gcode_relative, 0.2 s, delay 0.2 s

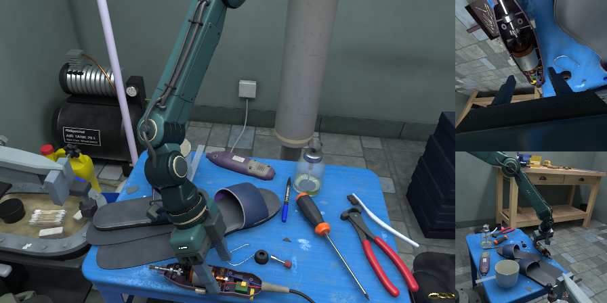R 531 -136 50, 19 40 -89, -98 12 -15, 66. Camera 894 -66 624, -77 -12 -63, -15 99 0

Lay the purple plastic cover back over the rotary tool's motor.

G91 G1 X0.8 Y-0.7 Z-6.3
